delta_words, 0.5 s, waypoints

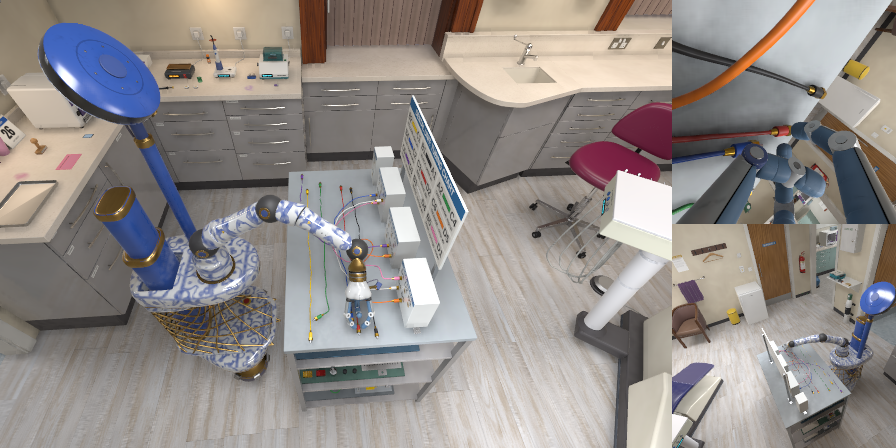R 93 1046 465, 3 71 -71, 5 -71 -70, 26, tips 0 29 102, 15 9 147, -15 8 147. Base. Camera 1968, 1 75 66, 100 -2 0

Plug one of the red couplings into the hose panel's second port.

R down 17 tipaway 0 close 3t500500500i496496500m503497500 B500500500
